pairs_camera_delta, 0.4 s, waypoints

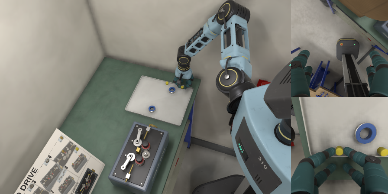R 202 -70 1379, 10 57 82, -93 -25 28, 13, tips 18 -15 131, 19 15 132, -19 14 131, -19 -15 131. L 103 384 651, 10 57 82, -25 -78 57, 112, tips 19 66 131, 19 -66 131, -19 -66 131, -19 66 131. Base. Camera 1978, -10 -57 -82

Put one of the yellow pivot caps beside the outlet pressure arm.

R: position x=+0 y=+0 z=+0 grip=+1 thumb thumb_x=+0 thumb_y=-2 thumb_z=+0 index index_x=+0 index_y=-1 index_z=+0 middle middle_x=+0 middle_y=-6 middle_z=+0 ring ring_x=+0 ring_y=+6 ring_z=+0 | L: position x=+0 y=+0 z=+0 rotation rx=+0.1 ry=-0.1 rz=+0.0 | base forward=+0 left=+0 turn_left=+0.0
